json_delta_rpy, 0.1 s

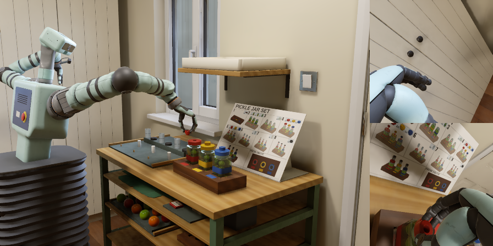R 500 -454 186, 0 0 -100, 70 -71 -1, 17, tips 13 25 104, 20 54 105, 5 54 105. L 305 467 346, 0 -1 -100, -41 -91 1, 81, tips 13 10 103, 18 -89 104, 3 -90 105. Base. Camera -505 -1668 525, 62 76 -19, 77 -63 -1

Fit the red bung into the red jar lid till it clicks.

{"right": {"position": {"x": 0.7, "y": -13.7, "z": -0.8}, "grip": 0.03}}
